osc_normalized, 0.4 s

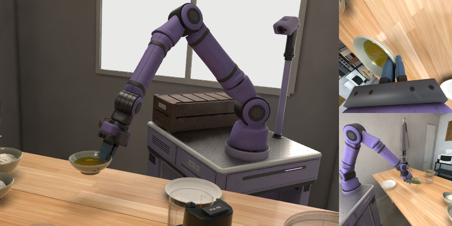R 300 -734 1049, 15 -44 -88, -29 84 -47, 7. Camera 1406 -1115 1513, -85 47 -25, 47 88 6

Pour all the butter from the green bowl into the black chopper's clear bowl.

[0.504, 0.172, 0.283, 0.005, 0.003, 0.382, 1.00]
